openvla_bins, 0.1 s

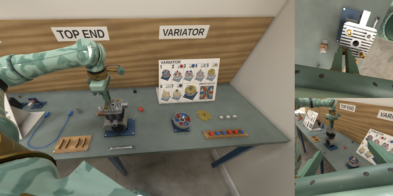R 333 99 200, -77 -36 53, 56 -78 28, 110. L -185 4 482, -1 71 70, 9 70 -71, 9. Base. Camera 563, 0 -71 -70

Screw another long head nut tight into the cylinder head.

128 128 128 128 128 128 255 128 128 128 128 128 128 44 128 128 128
